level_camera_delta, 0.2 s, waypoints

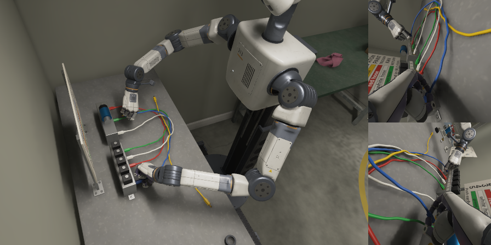R -196 959 832, -40 92 -3, 31 10 -95, 2, tips 19 34 106, 18 57 107, 6 45 63, -10 43 56, -22 42 51. L -95 991 492, -50 84 -23, 41 0 -91, 0, tips 18 -37 105, 19 -54 107, 7 -45 62, -10 -42 56, -22 -42 50. Base. Camera 1026, 7 76 64, 100 -9 0

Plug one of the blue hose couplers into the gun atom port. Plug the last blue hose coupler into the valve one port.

R485520465493485522498t501517490i503483490m500500500r500500500l500500500 L497499498499500499501t502482490i504516489m500501501r499500500l500500500 B500500500
